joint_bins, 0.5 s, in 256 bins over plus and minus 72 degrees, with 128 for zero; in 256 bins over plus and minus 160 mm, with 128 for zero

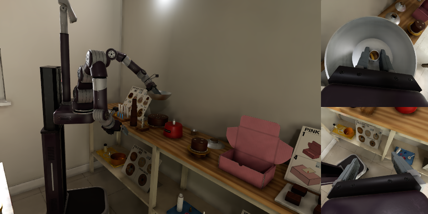R joints 71 35 12 127 53 52 -3, 259 -339 118, 47 58 -67, 83 -54 11, 94. L joints -10 35 -7 100 -122 -18 -72, 620 28 281, 60 -37 -71, -52 -85 0, 31. Torso joints 738. Base. Camera 128 -1441 543, 32 92 -23, 95 -31 7

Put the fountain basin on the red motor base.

128 128 128 128 128 128 128 255 112 160 124 91 103 127 158 0 128 128 128 128
